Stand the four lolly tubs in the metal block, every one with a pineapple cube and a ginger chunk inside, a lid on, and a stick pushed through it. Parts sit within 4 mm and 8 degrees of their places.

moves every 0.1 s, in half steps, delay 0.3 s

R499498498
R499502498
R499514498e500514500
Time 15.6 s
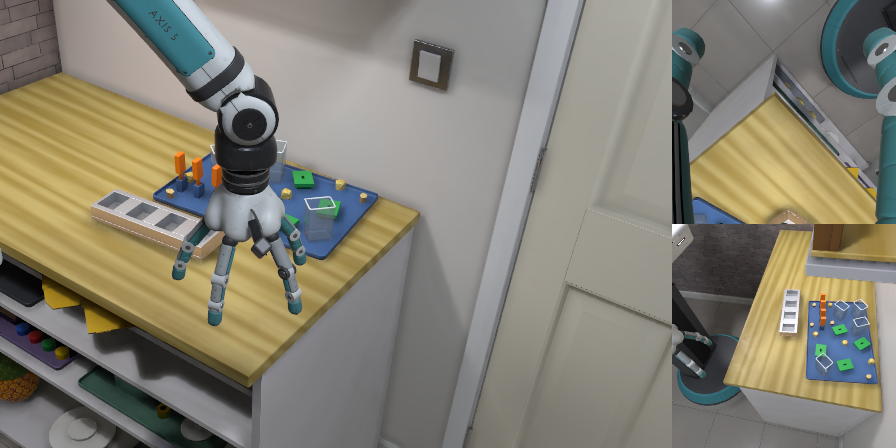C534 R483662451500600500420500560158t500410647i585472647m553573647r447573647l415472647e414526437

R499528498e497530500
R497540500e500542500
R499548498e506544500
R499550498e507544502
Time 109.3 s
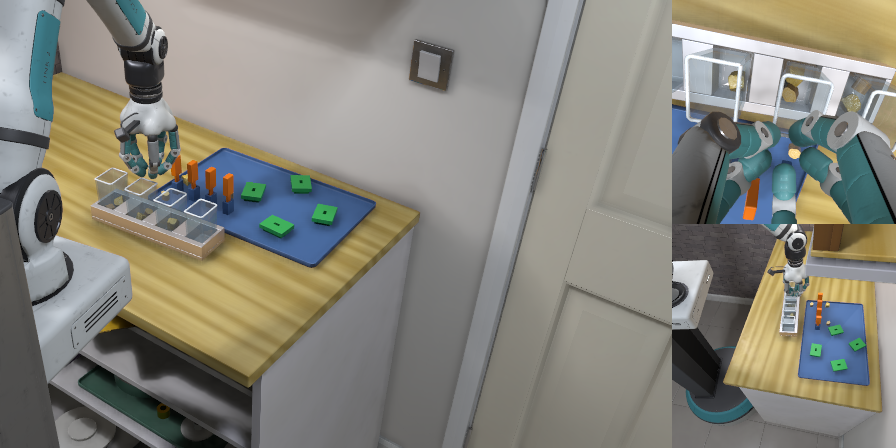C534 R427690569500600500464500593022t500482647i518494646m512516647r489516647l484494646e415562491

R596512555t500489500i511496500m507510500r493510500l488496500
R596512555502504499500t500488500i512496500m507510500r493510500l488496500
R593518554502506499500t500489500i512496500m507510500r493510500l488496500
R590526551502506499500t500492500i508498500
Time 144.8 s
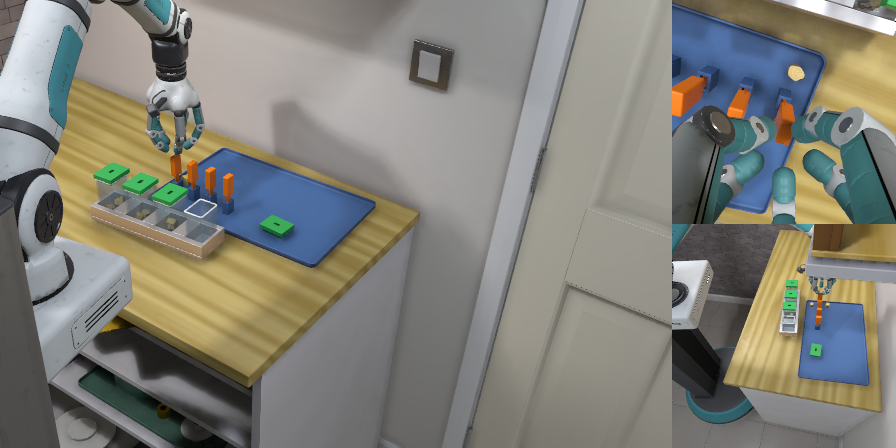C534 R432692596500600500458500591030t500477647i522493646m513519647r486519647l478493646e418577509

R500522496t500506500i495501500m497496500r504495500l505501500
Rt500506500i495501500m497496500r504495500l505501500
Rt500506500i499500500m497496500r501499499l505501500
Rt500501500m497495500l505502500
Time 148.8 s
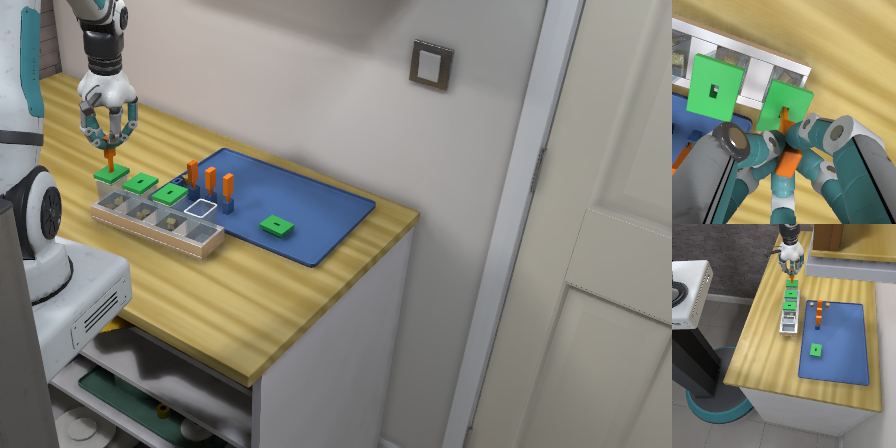C534 R405680571495600503450495586010t500490646i516495646m508511647r490512646l490496645e408559486

R503530497
R502534495t500528478m476467463r524467465l534512467
hold
hold
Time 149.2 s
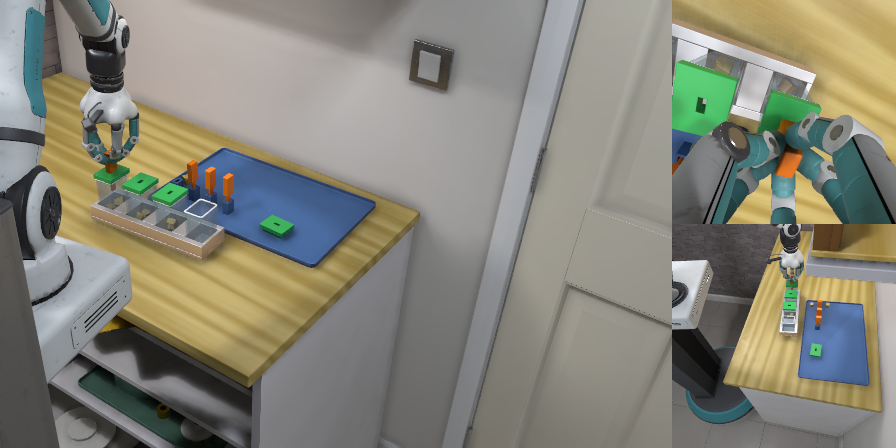C534 R405688572495600503450495586010t500490645i515494646m508511646r490512646l491496644e408561491

hold
Ri464515468m476464462
hold
hold
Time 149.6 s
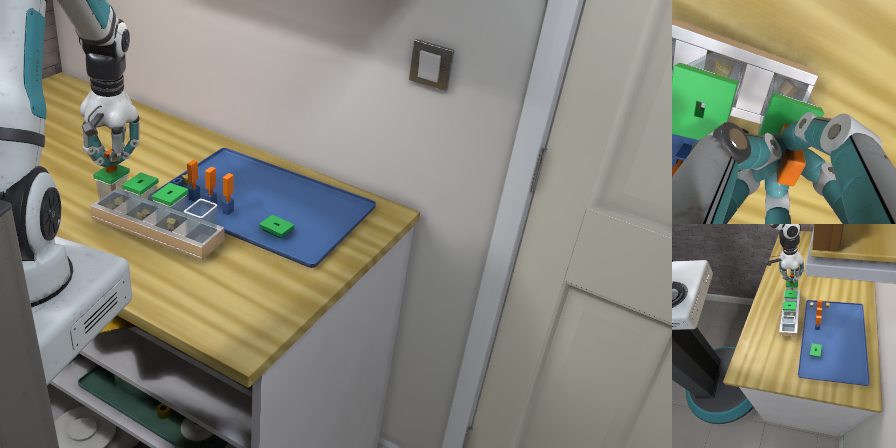C534 R406690571495600504450494586010t500492644i513492644m507513647r487508645l492497643e408562492

R501510497t500517489i476510483m484476480r519481482l522508483
R501500497t500503499i495502498m497495498r504496498l504502498
R501500497t500499500i500500501m500500501r500501500l499500500
Ri500500499m500500499
R503502497t500500499i500500499m500500499r500500499l500500499
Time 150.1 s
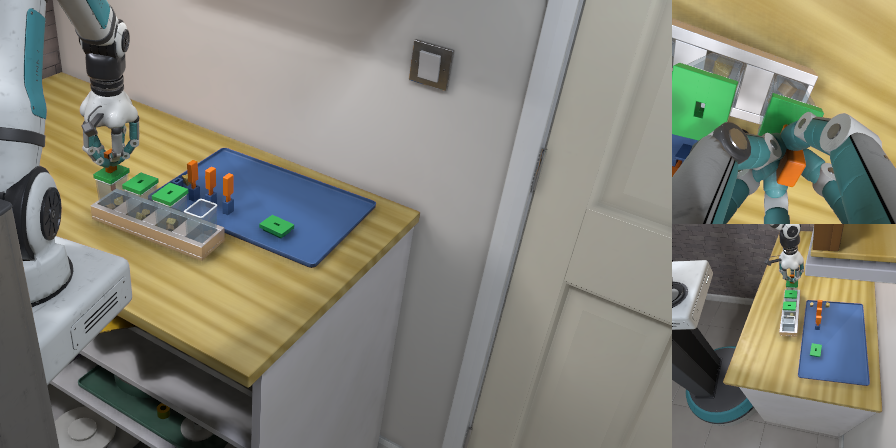C534 R405689571495600503450495586010t500491644i513492645m507513647r486508645l491497644e408562491

Rt500500499i500500499m500500499r500500499l500500499
R501498497t500497499i503500499m502502499r498503499l498499499
R501492497t500491500i509499500m505505499r498508500l493497501
R501462497t500490502i511500501m506505499r498510501l492497502
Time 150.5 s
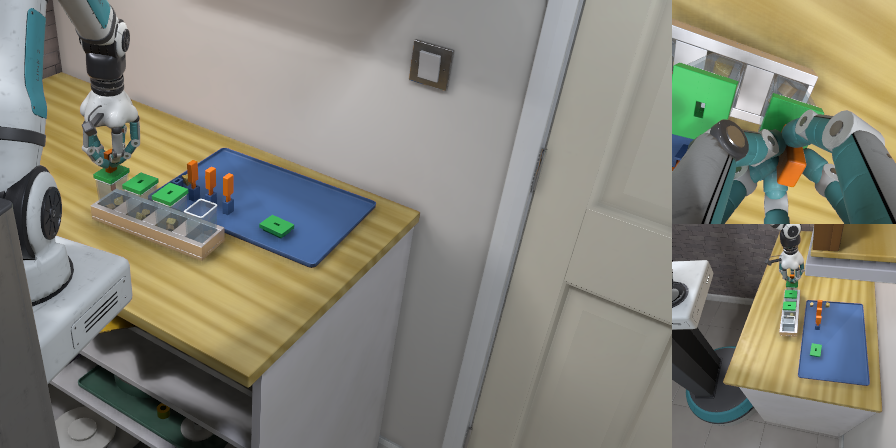C534 R406689572495600503450495586015t500489645i515491645m509515648r485510646l489496644e408561491

R504436498t500492502i507500502m504503500r501507502l492498503
R520442506i502501501m501500500r503503501
R541466518499502498500i499501501
R567494535497504497500t500499500i498502500
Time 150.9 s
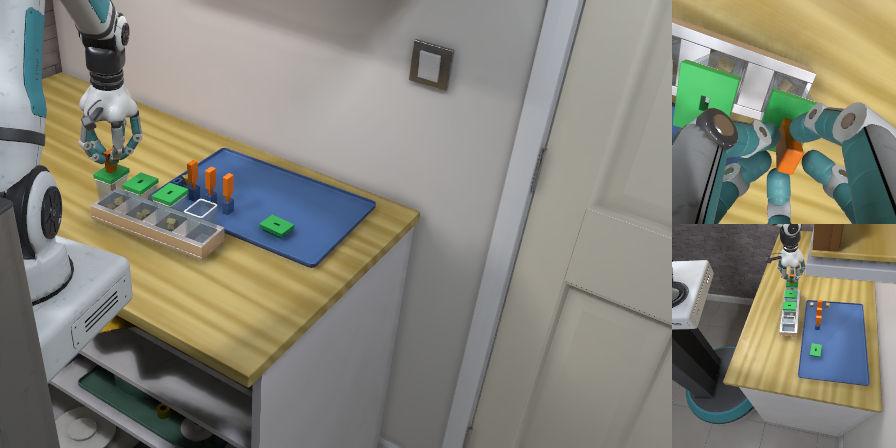C534 R406685572495600503450495586029t500480646i524491645m513519646r483517646l482494645e408560490

R583512546497506497500i497501500
R592520546498508496500i498501500
R591522544499508494500
R585526540499508494500
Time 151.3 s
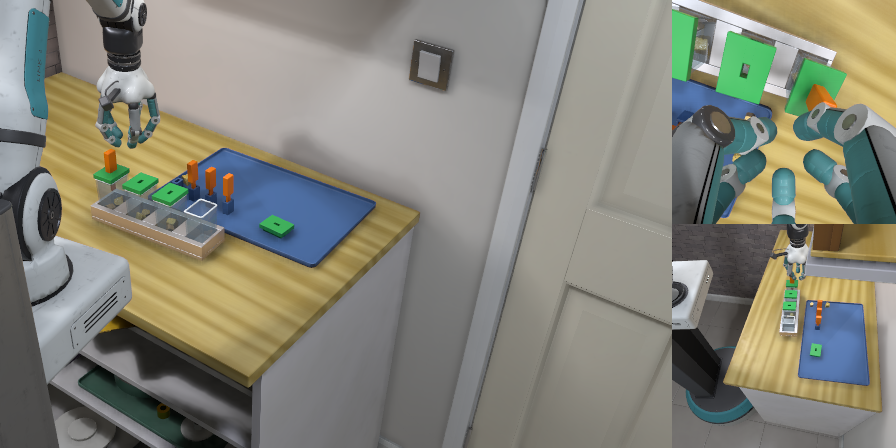C534 R416679577497600501451497587030t500478646i524492646m513519646r486519646l479493647e411560489

R575534538498506496500
R560540530499504498500
R542540520
R522524510
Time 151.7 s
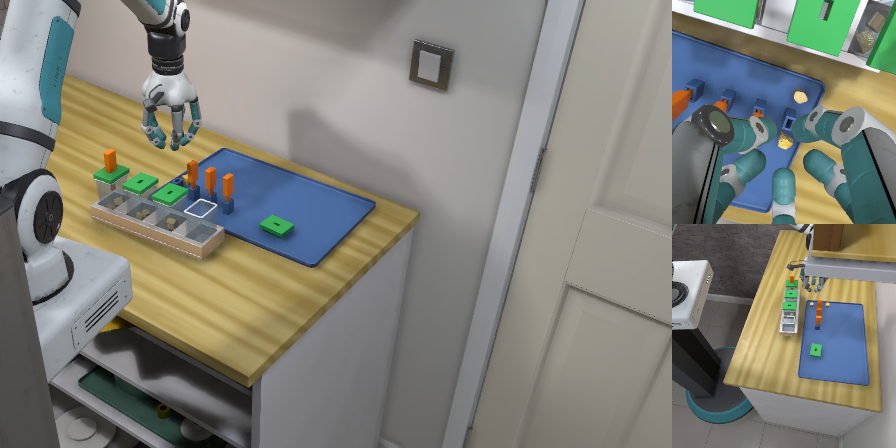C534 R434685587500600500456500590030t500477646i522493646m513519646r486519646l479493647e418568500

hold
R501498497
hold
hold
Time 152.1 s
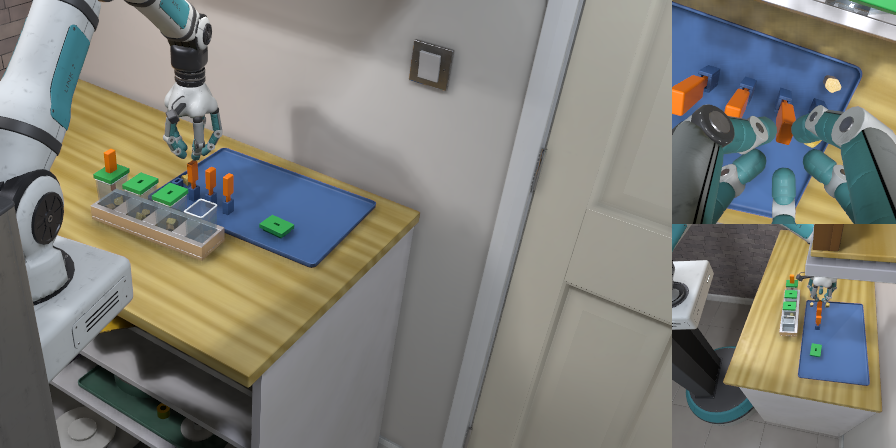C534 R442692591500600499457501590030t500477646i522493646m513519646r486519646l479493647e422575507

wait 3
R502498499
hold
R501498497
hold
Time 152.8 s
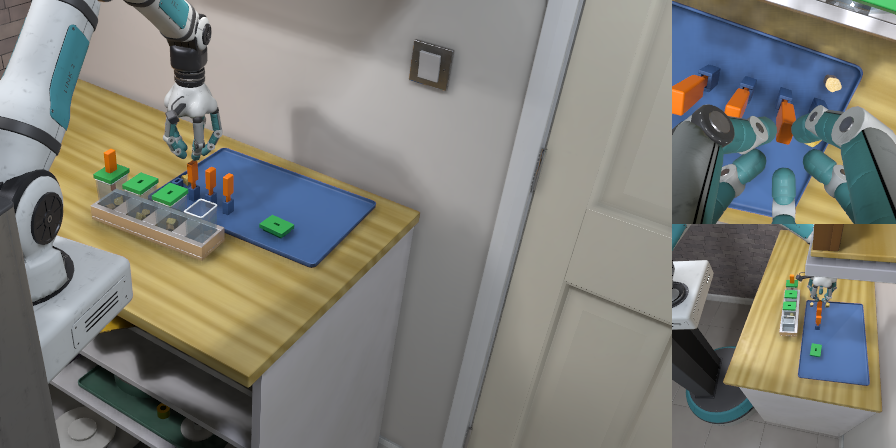C534 R442692591500600500457501591030t500477646i522493646m513519646r486519646l479493647e422575507

R501508497
R500526496
R500540496t500503500i497501500m498498500r502498500l504501500
R500544496t500504500i496501500m498496500r503496500l505501500
R501532497502500499500t500504500i496502500m498496500
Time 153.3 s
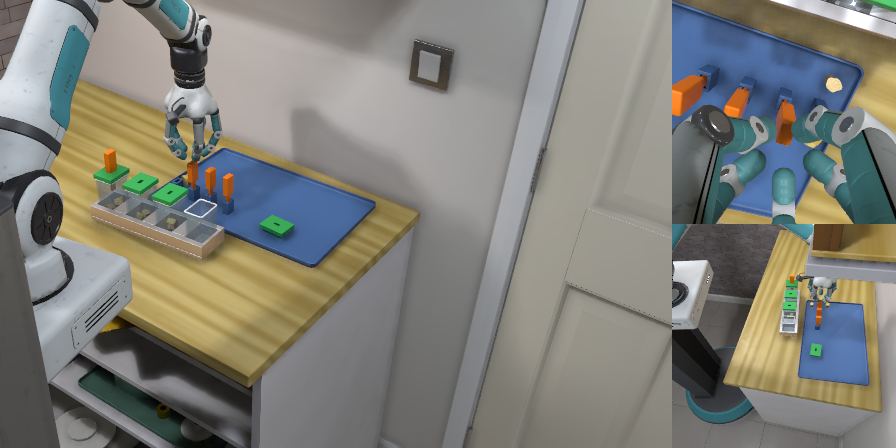C534 R442693591500600500457500591030t500477646i522493646m513519646r486519646l479493647e423575507

R501514497t500504500i495502500m497496500r503496500l505502500
Rt500504500i495502500m497496500r503496500l505502500
Rt500504500i499500500m497496500r501500500l505502500
Rt500504500i500500499m497496500r500500499l506502499
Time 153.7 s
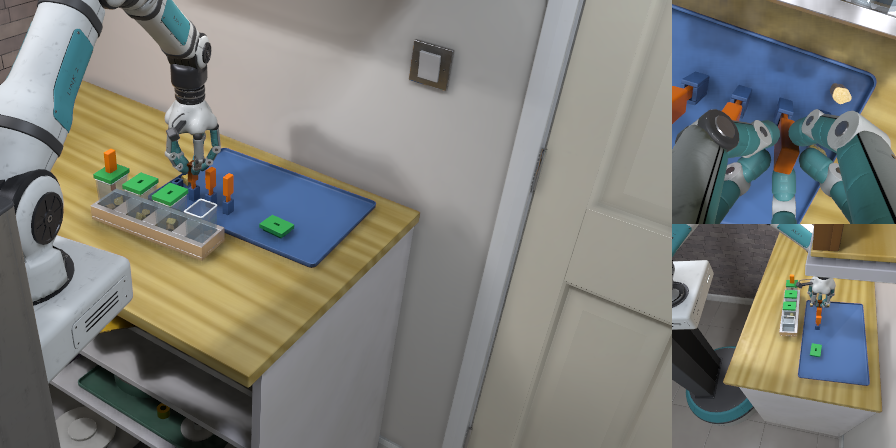C534 R442701591501600500458500591022t500481646i519494647m512515646r489516647l483494647e423579510

Rt500505500m497496500l501500499
Rt500504498i491503496m495494496r505492496l509503495
Rt500515490i474508484m485479482r516479484l524508483
Rt500525480i463512470m478469466r523469470l536513468
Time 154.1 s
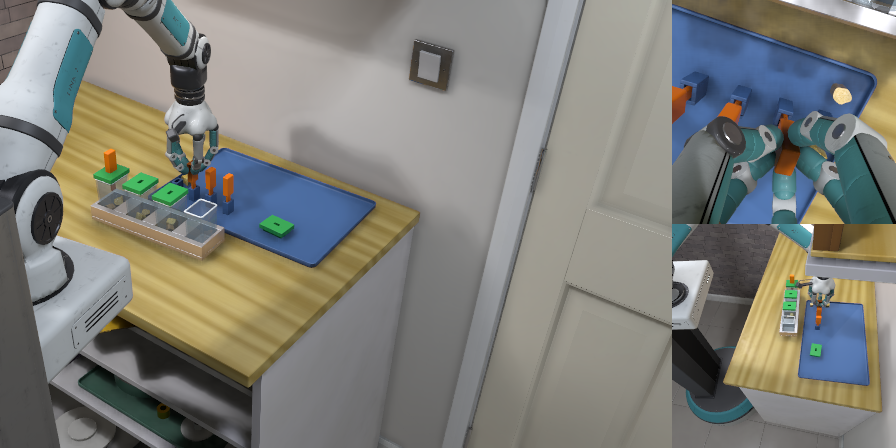C534 R442701591501600500457500591016t500486647i518494647m509512647r489516647l487496648e423579510

R501484497t500528477i461514464m476467461r525467465l538515462
R501460497t500526479i461514465m476467462r525468466l536515464
R497438495
R496428491i462514466r525469467l535515465
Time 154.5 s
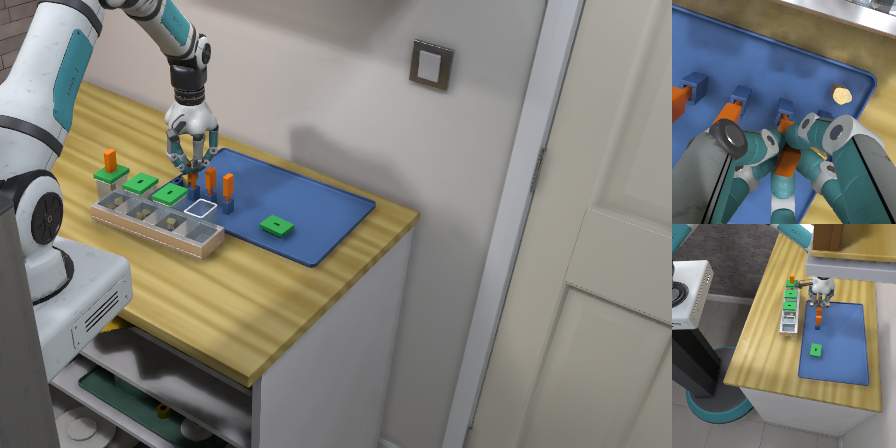C534 R442701591501600500457500591011t500489645i515494646m508511646r490512645l490496646e423579510

R488428479t500525480
R474430463501500502500
R461436443502498504500
R450440430501498506500
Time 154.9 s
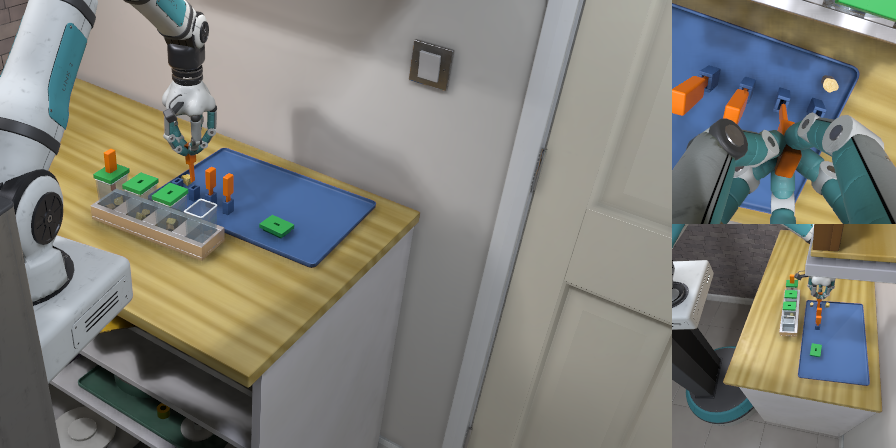C534 R441689590501600500458500591011t500489644i515494646m508511646r490512645l491496645e422574505

R447450423501498506500
R446460421501498506500r526470467l535516466
R449482429
R461508443
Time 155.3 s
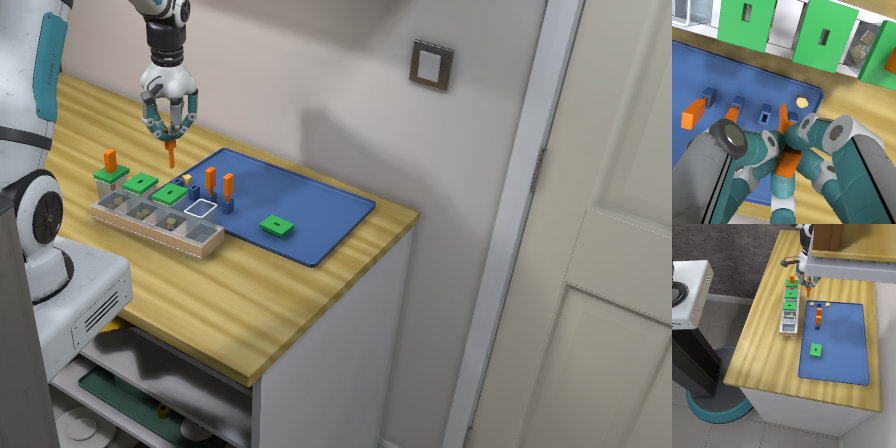C534 R432676578498600502457498590011t500489644i515494646m508511646r490512645l491496645e417563492

R474520463
hold
hold
R503498497t500524481i462515466l534517466
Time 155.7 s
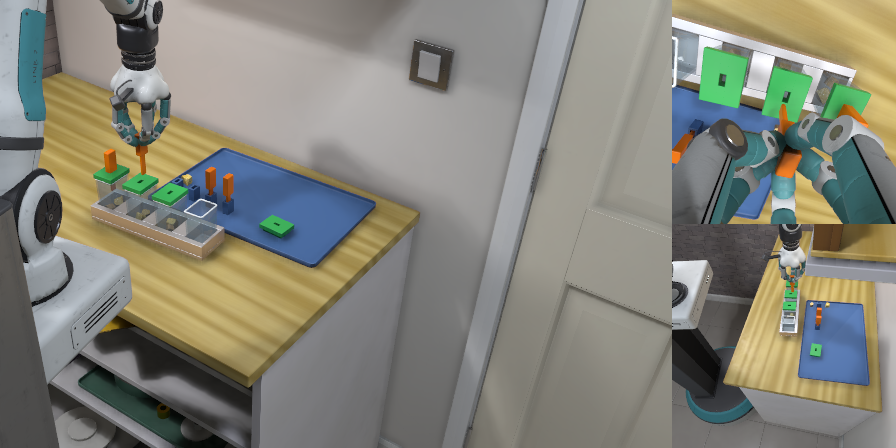C534 R422674565496600502456496590011t500489644i515494646m508511646r490513645l491496645e413555479

hold
R503498497503498501500
R503500497503496503500m476466461r526469466
R503502497503494503500
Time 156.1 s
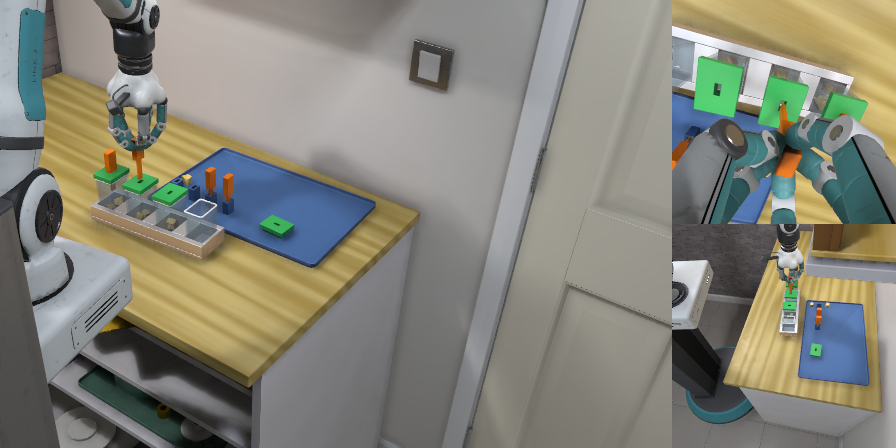C534 R421675564496600502456497590011t500489644i515494646m508511646r490513645l491496645e413555479

R503504497503496501500
R503506497
R501510497
R501516497
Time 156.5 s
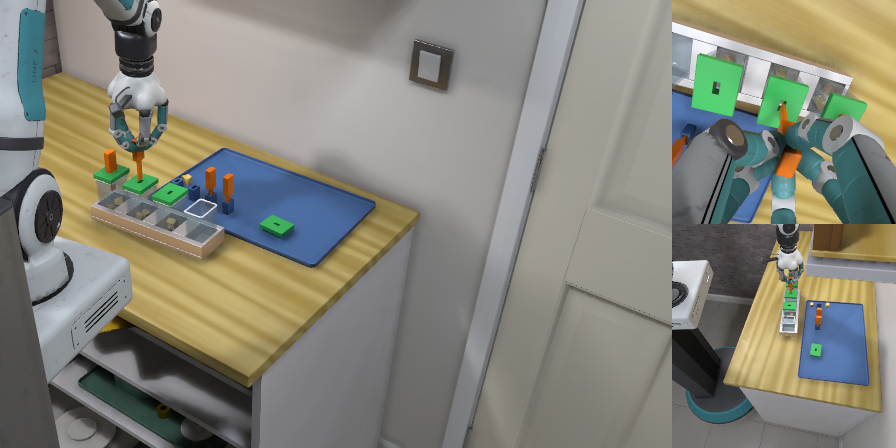C534 R421676564494600504453494588011t500489644i515494646m508511646r490513645l491496645e413555478

R501526497i462515465m476466460r527470466l533518467
R501538497
R503548497
R503548497
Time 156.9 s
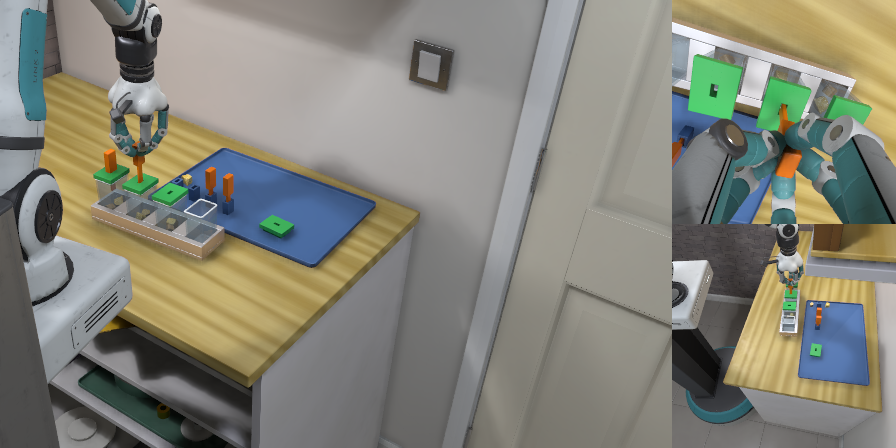C534 R422678564495600504453494588011t500489644i515494646m508511646r490513645l491496645e413555479

R501544497
R500534496t500523482i463516466m476466459
R502526495t500525480i462514465m476468463r523467466l536512464
R500528496
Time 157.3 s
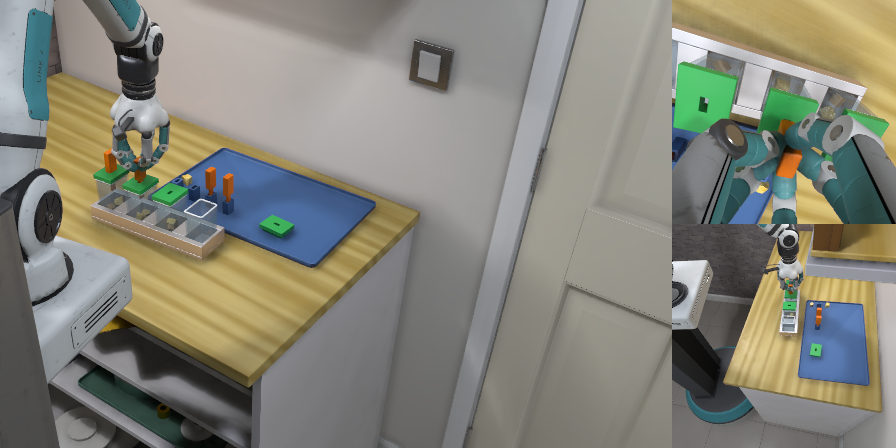C534 R422687564494600504453494588011t500489644i515494646m508511646r491513645l491497645e414558484

R500528496
hold
hold
R500514496t500513491i478509486m486481485r514482486l520507485
R500502496t500499500i499500500m500499500r501500500l501500500
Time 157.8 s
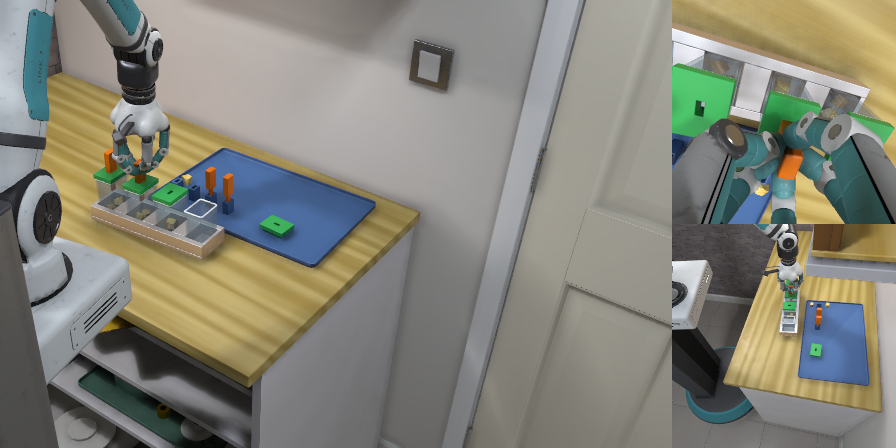C534 R422688564495600505453493588010t500490643i514493645m509511645r490512645l492496644e414558486

R501500497i501500500m500499500r500501500l499500500
Rm500500499
Rt500500499i500501499m500500499r500500499l500500499
R500500496m500500499r500500499l500500499
R500498496t500495500i504499500m502503500r498503500l496498500
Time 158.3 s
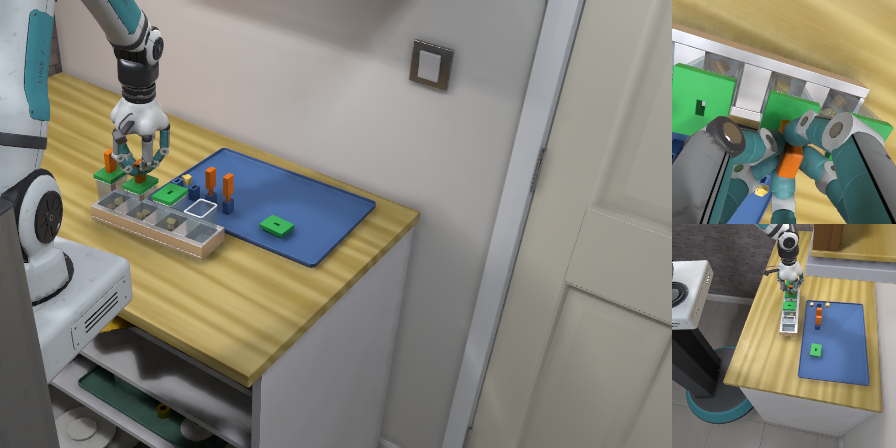C534 R422688564495600504453494588014t500488644i516492646m510512647r489514646l489496646e414558485

R501492497t500491501i509499500m504507500r495507500l489497501
R501468497t500490502i510499500m505508500r495508500l489497501
R503444501i505500501m503505501r497505501
R508450516500502500500t500496502i501501501m501502501r500501501l495499501
R516472539499504498500t500496501i500501501m501502501r500501501l496499501
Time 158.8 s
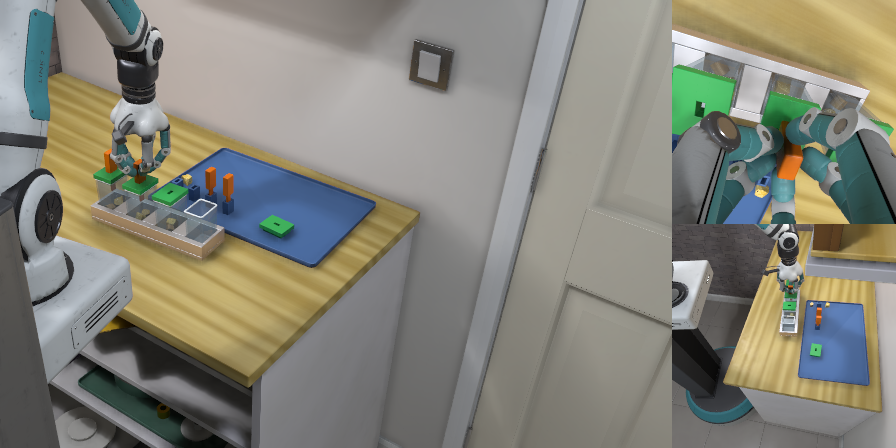C534 R422688564495600504453494588022t500483644i520491646m512515646r487516646l486495645e414558485

R524500566497506497500
R530520585497510497500
R532532593498512496500t500499500
R531534591497512495500
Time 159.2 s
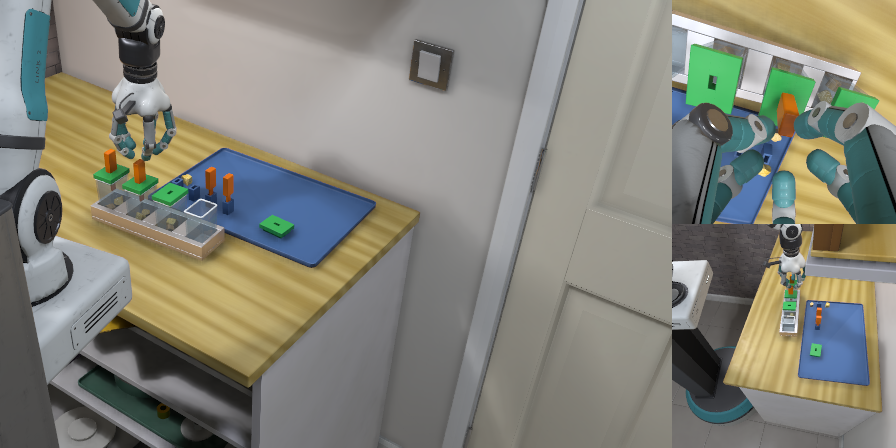C534 R423679568495600504455494589035t500476646i525492647m515520647r485521646l477493646e414557483

R530538583497512495500
R526544576498510496500
R524552566501506497500
R521558554
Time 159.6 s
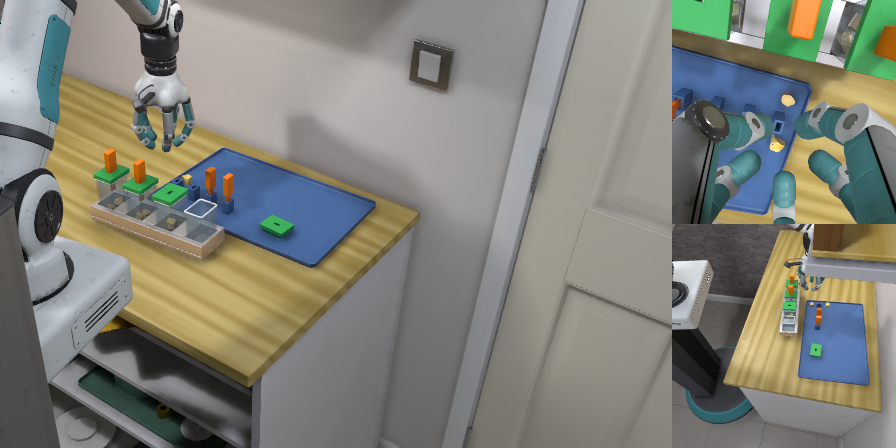C534 R429685587498600501462499592037t500474646i525492647m516522647r484522647l475492647e417569501

R517556541
R512550530
R508530516
hold
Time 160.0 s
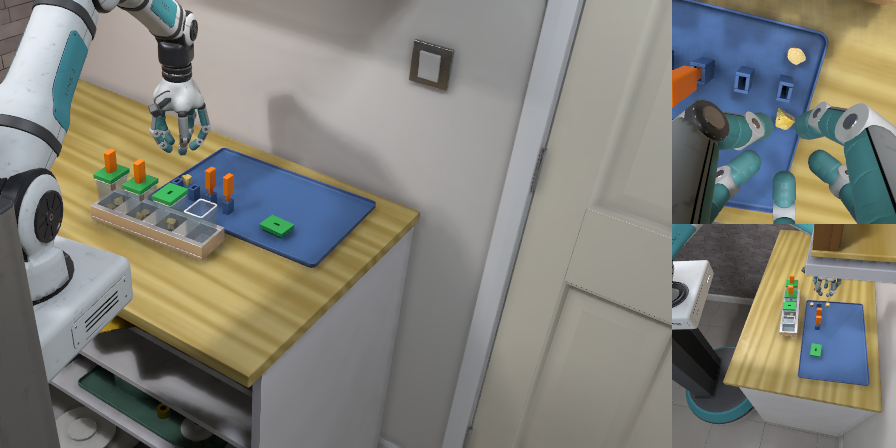C534 R434696602500600499466501594037t500474646i525492647m516522647r484522647l475492647e420583514

hold
hold
R501516497
R499536498
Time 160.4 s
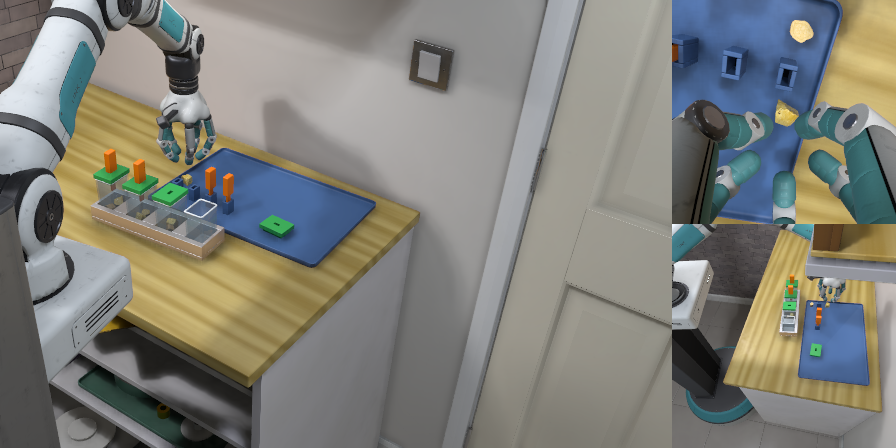C534 R436703607500600500466500594037t500474646i525492647m516522647r484522647l475492647e421590519

R499544498
R501540497t500501500i498501500m498498500r501498500l502501500
R501536497500500500500t500505500i495502500m496495500r503496500l505502500
R503530497i495502500r503496500
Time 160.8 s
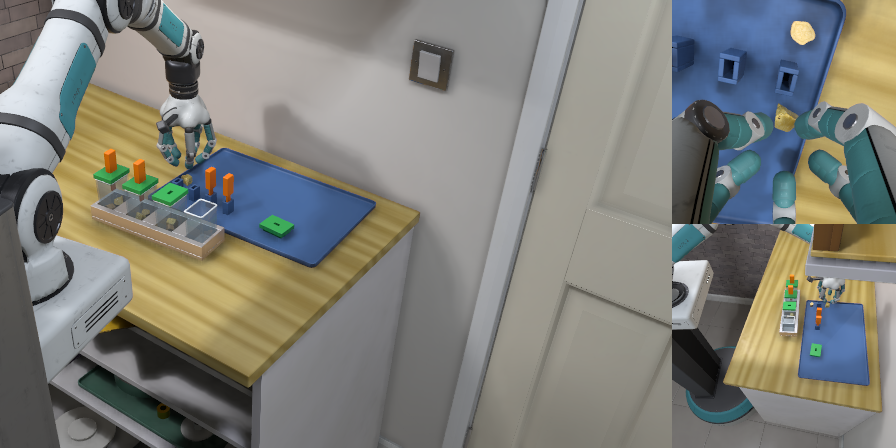C534 R436707607500600500466500594037t500473646i525492647m516522647r484522647l475492647e421592520

R508518498500508500500t500505500i495502500m497495499r503496500l505501500
R516504501500516500500t500501500i497501499r501498499l503501499
R521498503500518500500t500504498i493502497m495494497r504494497l507502497
R520498504502516499500t500502500i499500500m499499500r501498500l501500500
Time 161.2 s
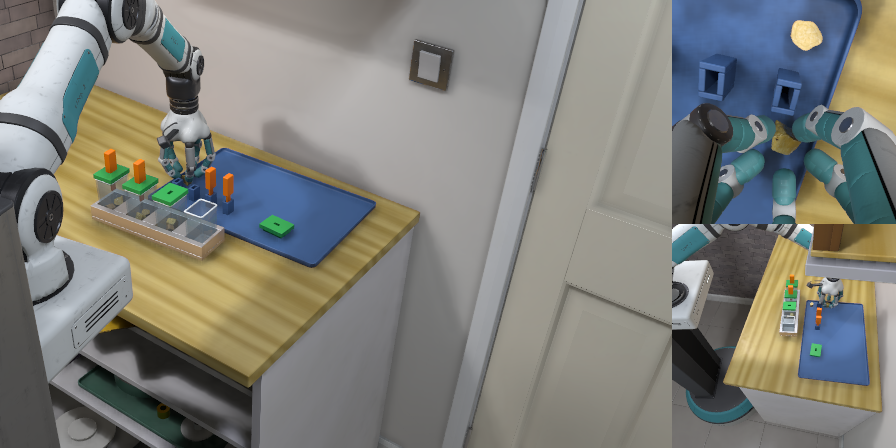C534 R436715607500600500466500594030t500477646i522493647m513518647r486519647l478493647e421596522

R512502501500510500500t500503499i496501498m498497498r502497499l504501498
R504504498500504500500t500499501i501500501m501501501r499502501l499499501
R501508497t500502501i497501501m498498501r501499501l502501501
R501510497t500503501r502498501l502501501
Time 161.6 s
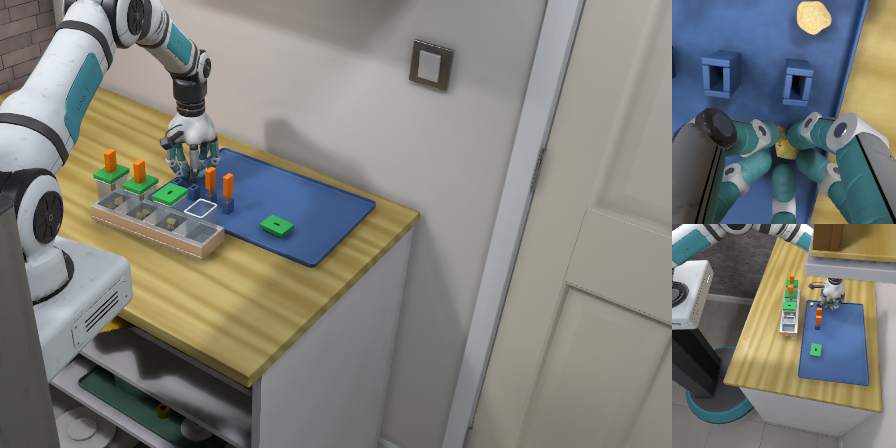C534 R439716608500600500477500597020t500481645i516495645m510514645r489515645l484495645e423598523

R501506497t500504500i496501500m498497500l503501500
Rt500500499i495502500m500499500r503496500l503501500
Rt500502499i498501499m499498498r501498499l501500499
Rt500505498i495502497m496494497r503495497l506502497
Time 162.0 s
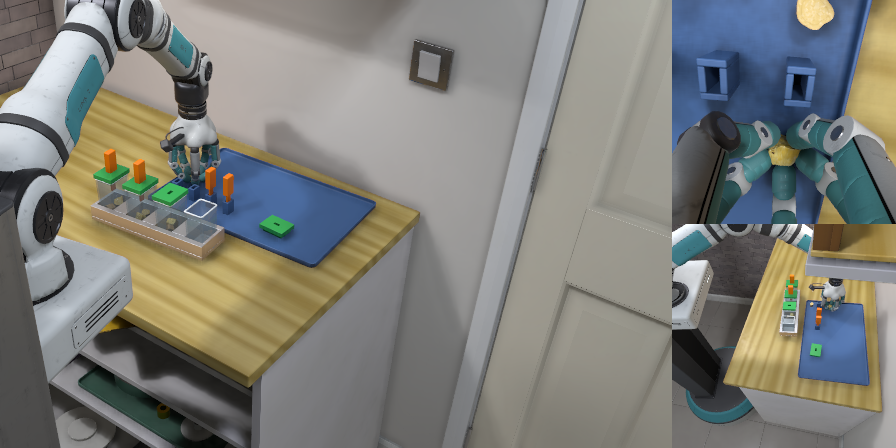C534 R440718608500600500479500598019t500482647i516495647m509513647r490515647l484495647e423600524

Rt500507497i492503495m494491495r505493495l508503495
hold
R500494496m495492495
R502472490i493503496
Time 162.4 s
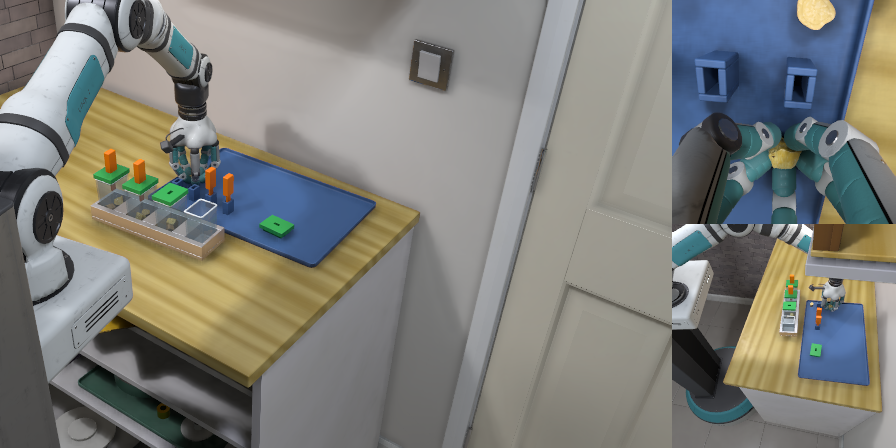C534 R440718608501600500479500598017t500483647i514495647m509513647r490513647l485495647e423600524

R505446482
R508424465
R510414449
R513418432
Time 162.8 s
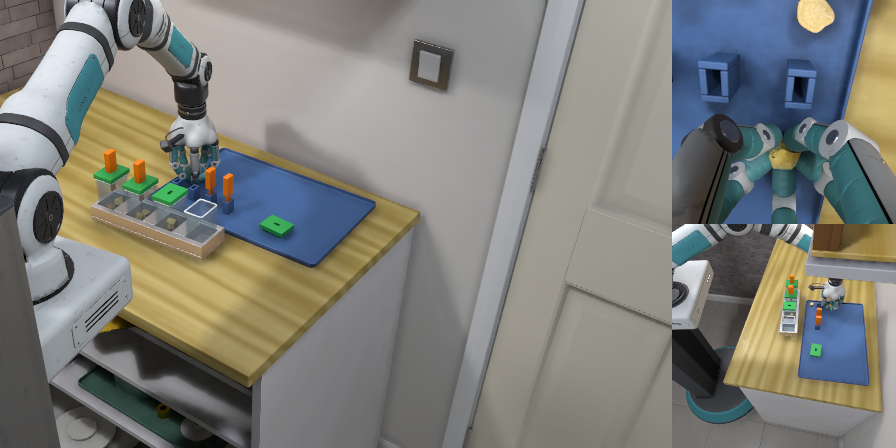C534 R440717607501600500479500598016t500484646i513495647m509513647r491513647l486495646e423598523

R516432420
R520448409
R521460402
R521468398
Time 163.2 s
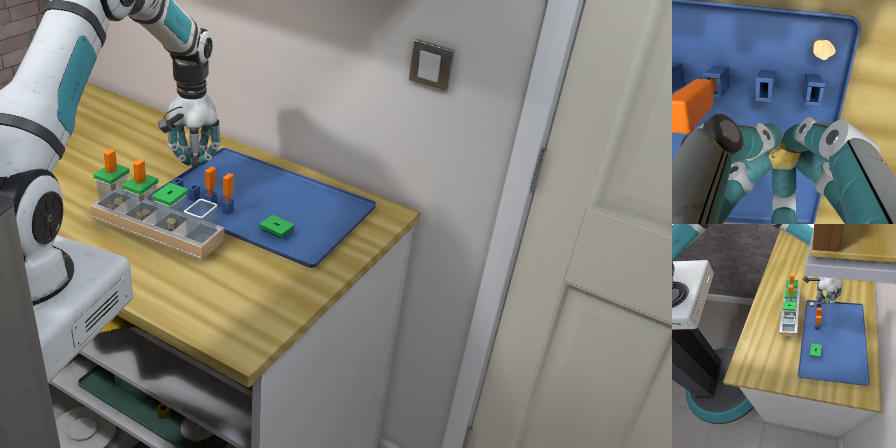C534 R442700598501600500479500598016t500484646i513496647m509513647r491513647l486495646e423582513

R519470399
R521474398
R522480400
R518498406
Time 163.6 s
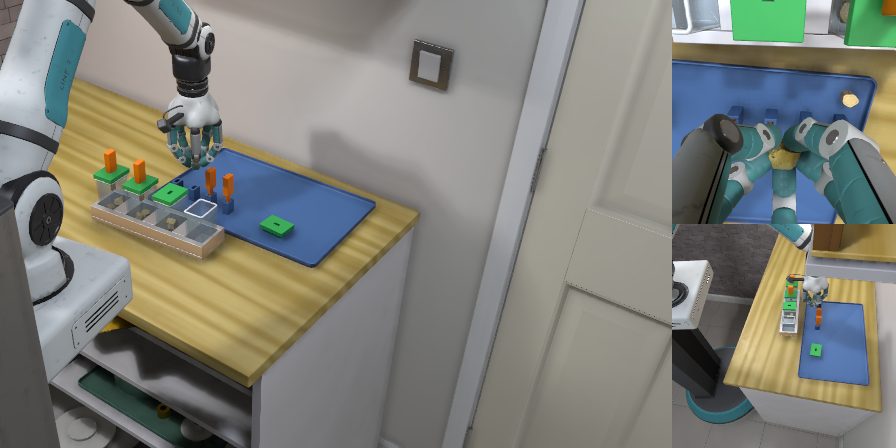C534 R446691578501600500479500598016t500484646i513496647m509513647r491513646l486495646e423568498

R516516415
R514534434
R510540456
R506528475
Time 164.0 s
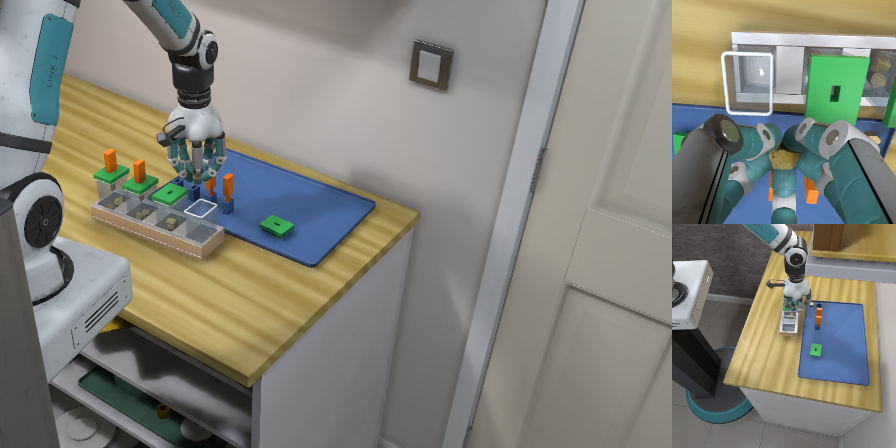C534 R450688557500600500479500598016t500484646i513496647m509513647r491513646l486495646e423559484

hold
hold
hold
hold
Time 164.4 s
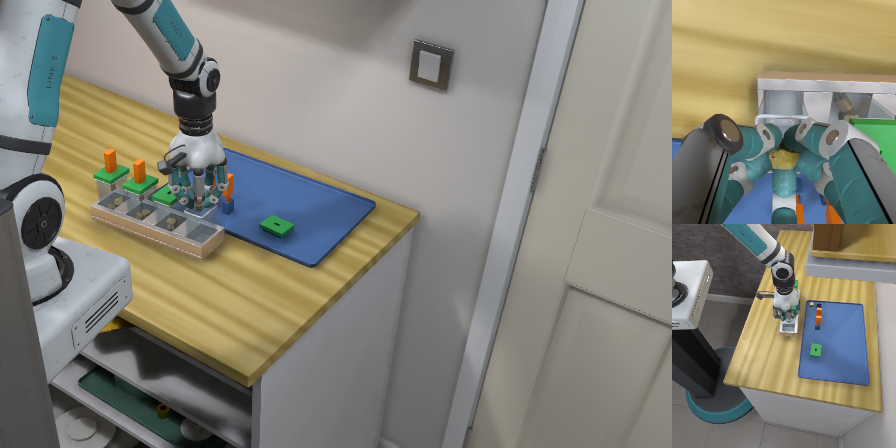C534 R452695547500600500479500598016t500484646i513496647m509513647r491513646l486495646e424558482

R501502497t500504498i495503497m496495497r503495497l505503497
R501504497500502500500t500501499i498501499m499498499r501498499l502501499
R501504497t500499500i501500500m501500500r500501500l499500500
R502500499m501500500
R501496497t500499500i501500500m500501500r500501500l499500500
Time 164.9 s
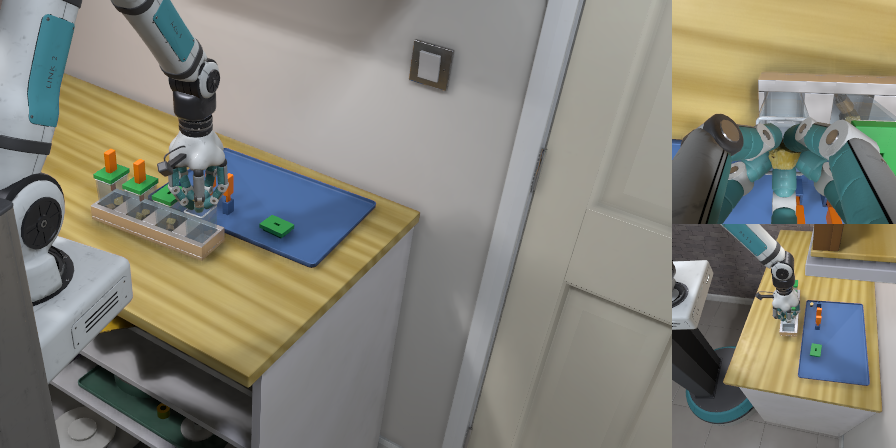C534 R452695547500600500479500598016t500484646i513496647m509513647r491513647l486495646e424558482

R501492497t500499500i501500500m500501500r499501500
R497482503t500497500i503499500m502502500r498502500l497499500
R493474510501504502500t500499500i501500500m501501500r499501500l499499500
R492480512501516502500t500496500i505498500m503504500r498503500l496498500
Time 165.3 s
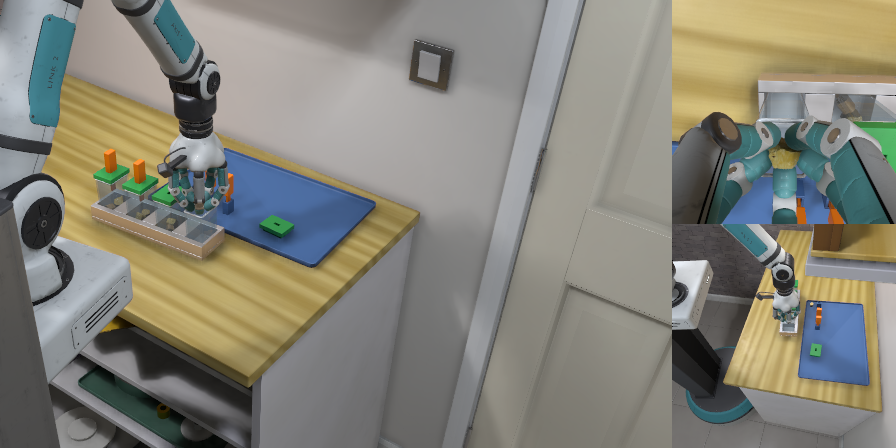C534 R452696547501600500480500598019t500482647i515495647m510514647r490514647l484495646e424558483

R492490510500530500500t500495500i507498500m504505500r496504500l494498500
R490494516500536500500
R487494519500538500500
R486494522500538500500r499502500
